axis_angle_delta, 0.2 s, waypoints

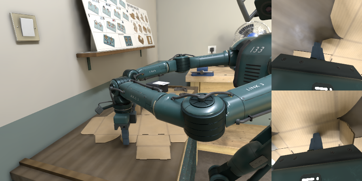R 590 -29 815, 0 9 -100, 11 -99 -9, 0. L 564 180 820, 0 0 -100, 11 -99 0, 0. Base. Camera 374 729 1165, 24 -94 -26, -97 -23 -7

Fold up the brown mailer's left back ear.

right position: 0.0 0.0 -1.1; rotation: 0.42 0.90 0.11 0.3; gripper: 0.1
left position: -0.5 -0.7 -1.5; rotation: 0.01 0.09 1.00 1.0
base: 0.0 0.0 0.0
